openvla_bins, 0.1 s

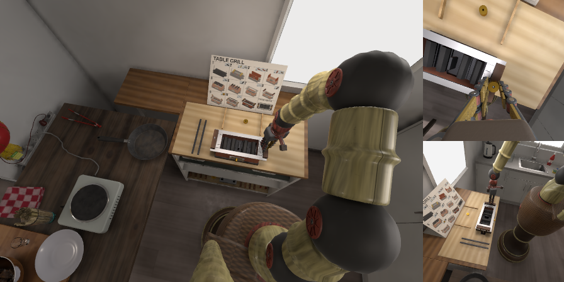R 284 24 981, 0 41 91, 97 -21 9, 25. Base. Camera 1045, 0 -41 -91

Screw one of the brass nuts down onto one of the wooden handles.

128 128 128 127 147 168 0 128 128 128
